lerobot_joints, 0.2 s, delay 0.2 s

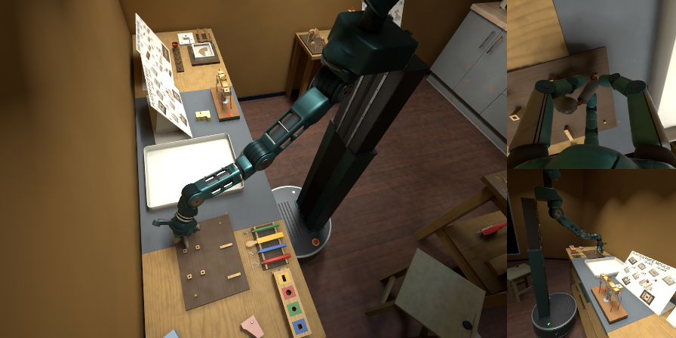R joints -16 47 39 16 -51 138, 660 163 863, 9 -15 -98, -66 -75 6, 26, tips 0 -21 153, 19 11 152, -18 10 152. Torso joints 719. Base. Camera 566 597 1863, -21 -54 -82, -96 29 6
{"j1.pos": -15.9, "j2.pos": 47.2, "j3.pos": 38.9, "j4.pos": 15.7, "j5.pos": -51.2, "j6.pos": 137.8, "grip.pos": 17, "thumb_x.pos": 0.0, "thumb_y.pos": -21.4, "thumb_z.pos": 152.5, "index_x.pos": 18.7, "index_y.pos": 10.8, "index_z.pos": 152.2, "middle_x.pos": -17.6, "middle_y.pos": 10.2, "middle_z.pos": 151.6, "t1.pos": 719.0, "forward.pos": 0.0, "left.pos": 0.0, "turn_left.pos": 0.0}

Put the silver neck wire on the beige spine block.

{"j1.pos": -15.9, "j2.pos": 47.2, "j3.pos": 38.9, "j4.pos": 15.7, "j5.pos": -51.2, "j6.pos": 137.8, "grip.pos": 1, "thumb_x.pos": 0.0, "thumb_y.pos": -13.0, "thumb_z.pos": 152.6, "index_x.pos": 11.6, "index_y.pos": 6.6, "index_z.pos": 152.9, "middle_x.pos": -11.0, "middle_y.pos": 6.2, "middle_z.pos": 152.9, "t1.pos": 719.0, "forward.pos": -0.1, "left.pos": 0.0, "turn_left.pos": 0.0}
